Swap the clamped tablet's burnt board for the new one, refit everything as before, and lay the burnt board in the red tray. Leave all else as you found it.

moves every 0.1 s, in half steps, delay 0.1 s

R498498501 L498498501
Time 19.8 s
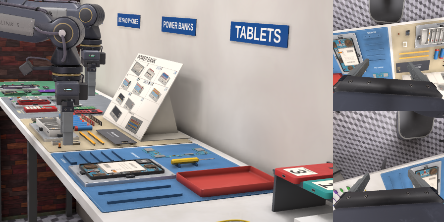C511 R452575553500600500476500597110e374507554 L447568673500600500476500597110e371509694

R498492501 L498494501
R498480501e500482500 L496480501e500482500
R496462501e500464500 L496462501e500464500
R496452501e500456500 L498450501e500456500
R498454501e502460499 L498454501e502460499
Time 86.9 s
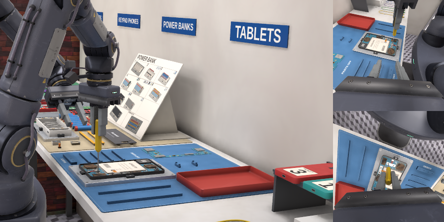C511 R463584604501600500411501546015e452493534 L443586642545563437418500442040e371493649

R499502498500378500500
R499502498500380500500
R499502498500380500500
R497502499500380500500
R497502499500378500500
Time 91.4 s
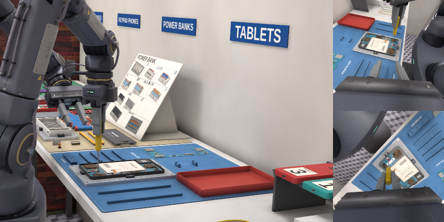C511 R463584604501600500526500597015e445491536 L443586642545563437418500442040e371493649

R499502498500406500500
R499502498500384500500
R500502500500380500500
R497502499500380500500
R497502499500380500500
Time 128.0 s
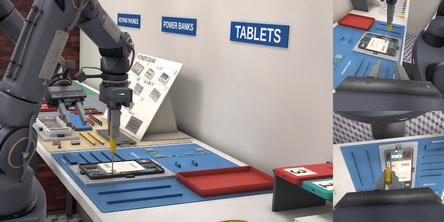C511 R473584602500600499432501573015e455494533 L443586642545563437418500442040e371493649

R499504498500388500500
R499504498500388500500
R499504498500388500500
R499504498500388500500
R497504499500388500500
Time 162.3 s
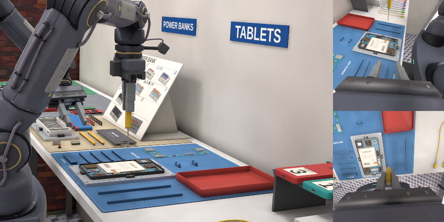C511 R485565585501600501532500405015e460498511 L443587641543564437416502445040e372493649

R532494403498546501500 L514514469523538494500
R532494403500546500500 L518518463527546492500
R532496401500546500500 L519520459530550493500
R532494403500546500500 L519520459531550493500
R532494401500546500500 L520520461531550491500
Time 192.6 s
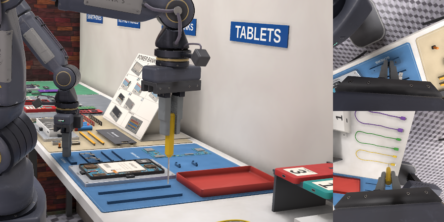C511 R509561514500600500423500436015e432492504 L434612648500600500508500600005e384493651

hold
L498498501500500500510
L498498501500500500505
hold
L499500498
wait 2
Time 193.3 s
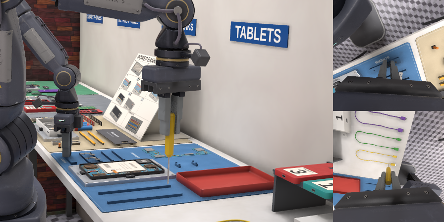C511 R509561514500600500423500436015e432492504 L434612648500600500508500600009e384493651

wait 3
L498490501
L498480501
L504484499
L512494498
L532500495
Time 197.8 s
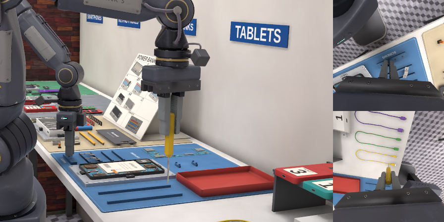C511 R509561514500600500423500436015e432492504 L436610643501600500509500600005e384493650

hold
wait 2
L498502501
L500504500
L499504498501500502500
L499502498
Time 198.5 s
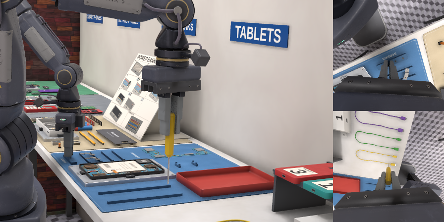C511 R509561514500600500423500436015e432492504 L436610643500600500509500600005e386493651

L498502501
L498500501
hold
hold
L498502501
L498504501
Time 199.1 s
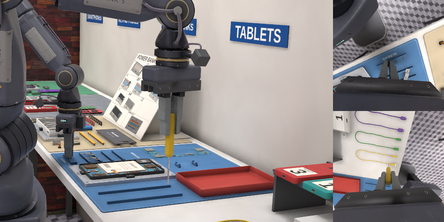C511 R509561514500600500423500436015e432492504 L436611643500600500509500600005e386493651

L497504499
L497502499
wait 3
L498500501500500500510
L498500501500500500505
hold
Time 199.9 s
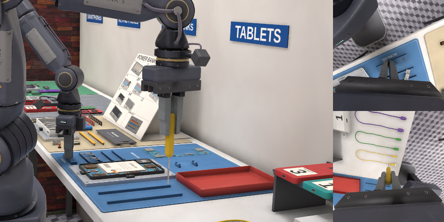C511 R509561514500600500423500436015e432492504 L436612643499600500509500600005e387493651

hold
hold
hold
hold
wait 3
L497490499
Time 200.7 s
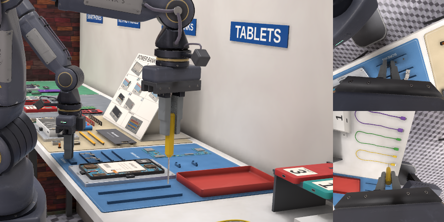C511 R509561514500600500423500436015e432492504 L436612643499600500509500600009e387493651

L499482498
L506484500
L520492503
L549498505
L573500507
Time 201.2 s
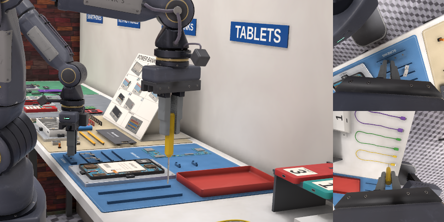C511 R509561514500600500423500436015e432492504 L442609643499600500509500600009e389493651

L580500509
L574500509
L549504505
L524508502
hold
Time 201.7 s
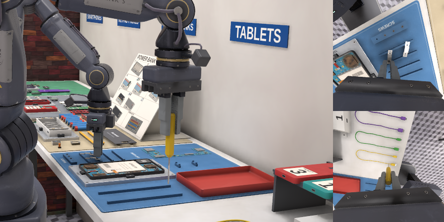C511 R509561514500600500423500436015e432492504 L458610645499600500509500600009e404496652

L501500502
hold
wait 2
L498504501499498498500
L496510501
L496510501
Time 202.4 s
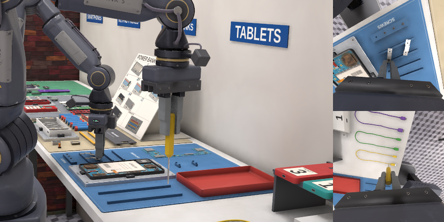C511 R509561513500600500423500436015e432492504 L459611645500600500508500600009e404497652

hold
L497502499
hold
hold
L497500499500500500497
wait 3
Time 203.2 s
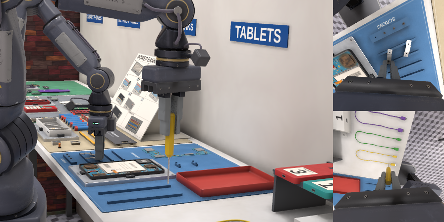C511 R509561514500600500423500436015e432492504 L459612645500600500508500600007e405497652

hold
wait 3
L498498501499500498497
L498494501
L498492501500500500500
L497490499500500500507
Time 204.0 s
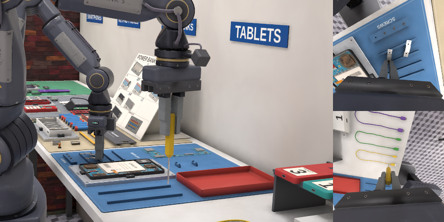C511 R509561514500600500423500436015e432492504 L458612645501600500508500600005e404497652

L495486498
L487480494
L466486483
L445496473
L435500469
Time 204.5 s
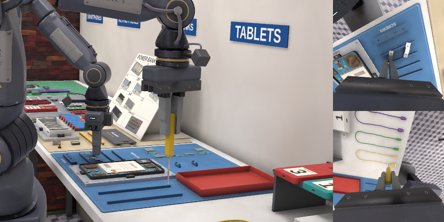C511 R509561514500600500423500436015e432492504 L452608642501600500508500600005e396494651

L440500471
L456504480
L475508490
L490506495
hold
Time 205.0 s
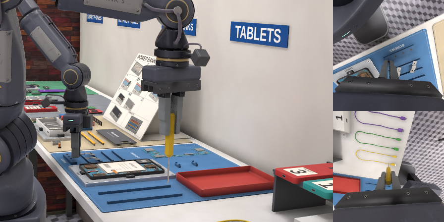C511 R509561514500600500423500436015e432492504 L442610637501600500508500600005e391493650

hold
L498498501
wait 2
L500502500
L500504500501500502500
L500504500
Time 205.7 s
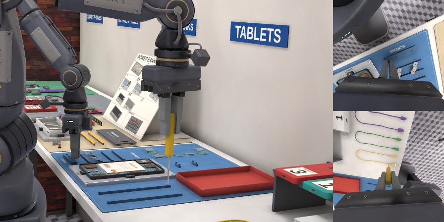C511 R509561514500600500423500436015e432492504 L442610637500600500508500600005e392493650

L498504501
hold
hold
hold
L497502499
L497504499
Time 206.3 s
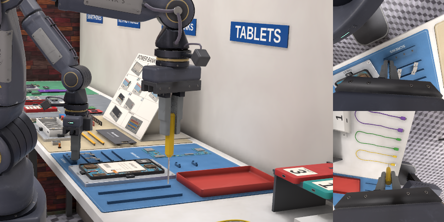C511 R509561514500600500423500436015e432492504 L442611637500600500508500600005e393493650

L497504499
hold
L498500501
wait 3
L500500500500502500510
L500500500500502500505
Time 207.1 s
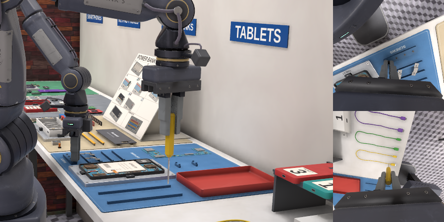C511 R509561514500600500423500436015e432492504 L442612637500600500508500600005e394493650

hold
L497498499
hold
hold
hold
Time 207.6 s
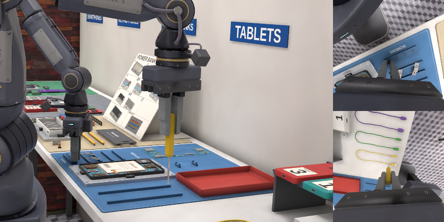C511 R509561514500600500423500436015e432492504 L442612637499600500509500600009e394493650

hold
L498490501500500500505
L498480501
L497474499500496500500
L500474494500492500500
L510482486496478501500
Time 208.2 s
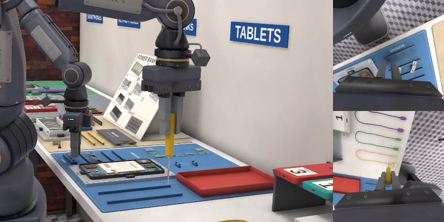C511 R509561514500600500423500436015e432492504 L442607636499600500506500600014e389493649

L520492478495462504500
L524498474493452505500
L526498471491448505500
L525500469491446505500
L527500469491446505500
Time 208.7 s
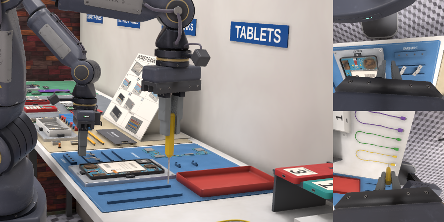C511 R509561514500600500423500436015e432492504 L449606629496600493463506593014e397493648

L529498468491444505500
L529498468491444505500
L527500469491446505500
L527500469491446505500
L529498468493446505500
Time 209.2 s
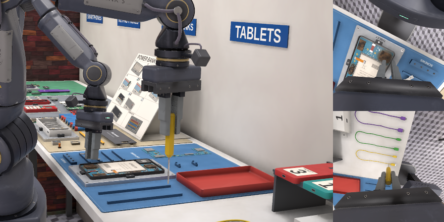C511 R509561513500600500423500436015e432492504 L458606620497598482418508556014e404494645

L529498470492446503500
L529500470491444503500
L529498470491444505500
L529498470491444505500
L530498472491446505500
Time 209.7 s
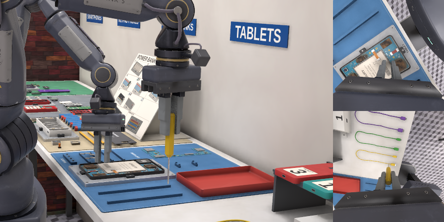C511 R509561513500600500423500436015e432492504 L467606611504597475400506506014e410495640

L530498472491448505500
L528500473493446505500
L526500473492450503500
L523500476492458503500
L516504486496472501500
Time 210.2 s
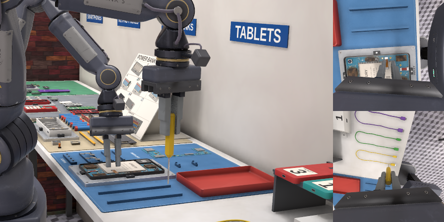C511 R509561513500600500423500436015e432492504 L474606604511595472407501464014e414495634

L506508493498484501500
L499506498
L498502501
L498500501500500500500
hold
hold
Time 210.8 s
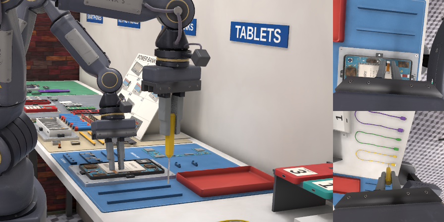C511 R509561513500600500423500436015e432492504 L476608603513595472409500457014e415495633

L498502501
L498508501
L496508500
L496506500
hold
hold
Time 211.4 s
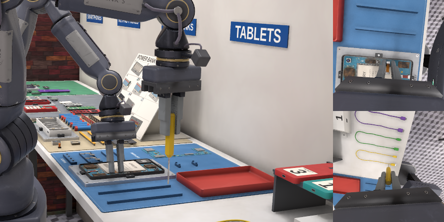C511 R509561513500600500423500436015e432492504 L475609603513595472409500458014e416496633

hold
L499498503499500498486
hold
L499500503
hold
hold
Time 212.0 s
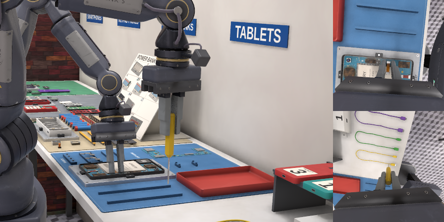C511 R509561513500600500423500436015e432492504 L475610604513595472409500458009e416496633

hold
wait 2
L498494501
L498490501
L499482503
L498480507
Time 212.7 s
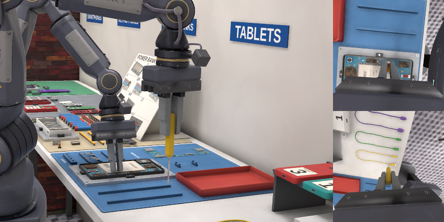C511 R509561513500600500423500436015e432492504 L476608604513595472409500458007e415495633

L497484531
L495492557
L497498578
L498498592
L496500599
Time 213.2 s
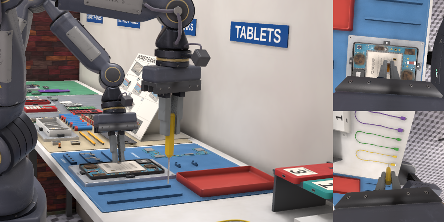C511 R509561513500600500423500436015e432492504 L475606620513595472409500458007e411495641

L496500599
L496500599
L497500595
L497502584
L496506565
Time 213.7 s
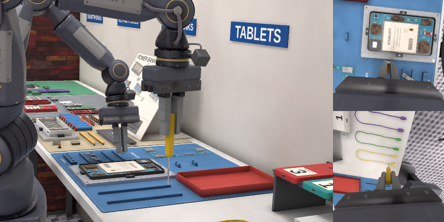C511 R509561514500600500423500436015e432492504 L475606646513595472409500458007e410498650

L497522539
L500534517
L501526502
L497514499
hold
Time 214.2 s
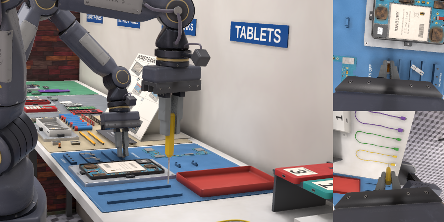C511 R509561513500600500423500436015e432492504 L475612652514595472409501458007e414501653

hold
hold
L497502499501500502510
L497502499501500502507
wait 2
L497500499
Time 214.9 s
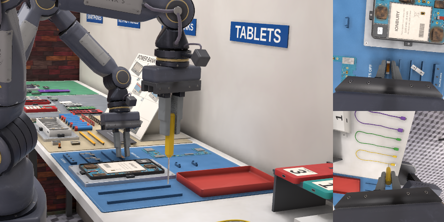C511 R509561514500600500423500436015e432492504 L475612652513595472409500458014e414501653

hold
hold
hold
L498488501
L497478499
L497472497499504498500
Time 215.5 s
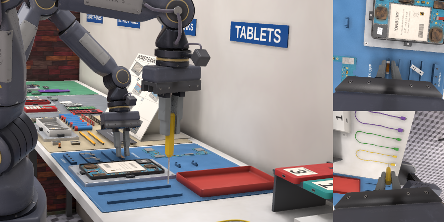C511 R509561514500600500423500436015e432492504 L475610652513595472409500458014e413500653

L495472491500510500500
L488482474500524500500
L483490455502540499500
L477496444502552499500
L476498441502558499500
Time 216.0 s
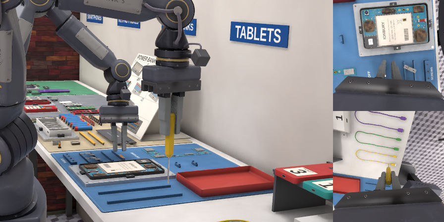C511 R509561514500600500423500436015e432492504 L472606643505595470401501486014e411498651

L475500439502558499500
L475500439502558499500
L475498439502558499500
L476498441502558499500
L474500441502558499500
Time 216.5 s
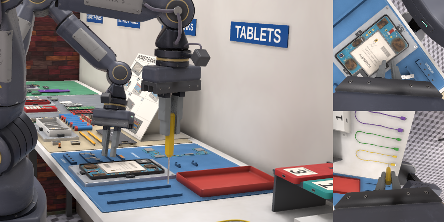C511 R509561513500600500423500436015e432492504 L465606624488596475411501546014e413498647

L475500439502560499500
L477498443502558499500
L477498443502558499500e519504487
L478500446500554500500e519504487
L481500454500548500500
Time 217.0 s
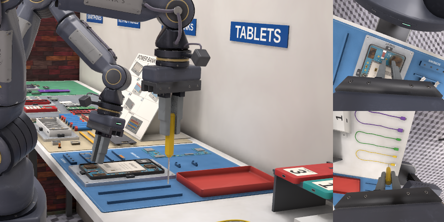C511 R509561513500600500423500436015e432492504 L460606610479596485443500582014e417498642

L486506469502532499500
L493512486500516500500
L496508495
L497502499
hold
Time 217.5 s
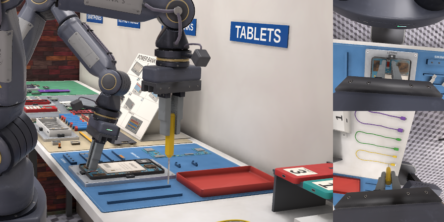C511 R509561513500600500423500436015e432492504 L458608606476597489458500591014e420499640

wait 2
L498504501
L498510501502500499500
L498510501
L498506501
hold
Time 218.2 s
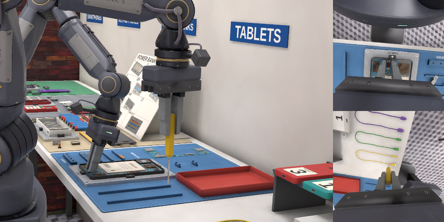C511 R509561513500600500423500436015e432492504 L458610605476597490458499591014e421500639

hold
hold
L498500501500500500485
hold
hold
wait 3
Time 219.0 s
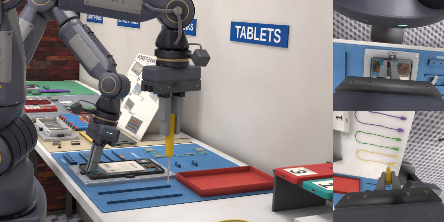C511 R509561513500600500423500436015e432492504 L458610606476597490458499591007e421500639

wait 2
L498496501
L496492501
L497480503500496500500
L499474509500490500500
L502484523500476500500
L504494539500460500500
L506498551499448498500
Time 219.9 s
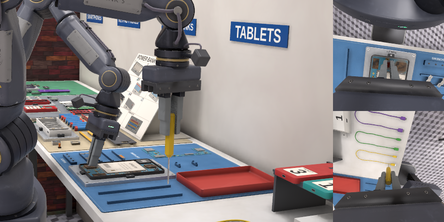C511 R509561513500600500423500436015e432492504 L459606610479597485442499581007e416498642

L507500555499444498500
L508500557500440500500
L510500556500442500500
L511500558502440499500
L508498557502440499500
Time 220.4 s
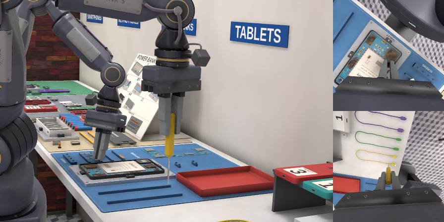C511 R509561513500600500423500436015e432492504 L462606626490597476408500538007e410497647

L508498557500442500500
L511498558499442498500
L511500560500440500500
L509500559500442500500
L510498556502446499500
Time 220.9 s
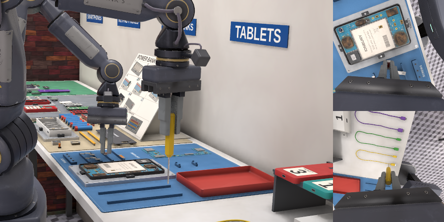C511 R509561514500600500423500436015e432492504 L465606640503597474401500488007e405496650

L507502548502452499500
L504520533500466500500
L500534517500484500500
L500530506
L498516501
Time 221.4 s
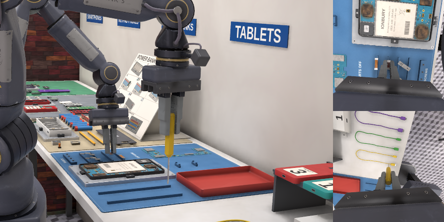C511 R509561514500600500423500436015e432492504 L466611650511597477409500458007e408497651

L497506499
hold
hold
L497500499500500500510
L497500499500500500507
hold
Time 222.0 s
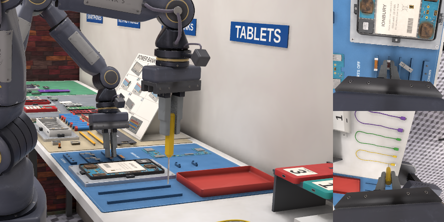C511 R509561514500600500423500436015e432492504 L467612650511597477409500458008e408498651

hold
hold
hold
hold
hold
hold
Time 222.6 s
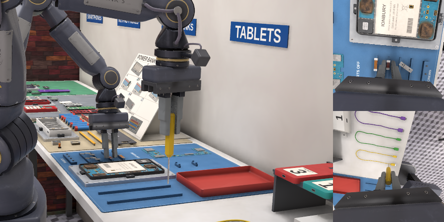C511 R509561514500600500423500436015e432492504 L466612649511597477409500458014e409498651

hold
L498490501
L498480501
L501474497
L505476492
L521482477504500500500
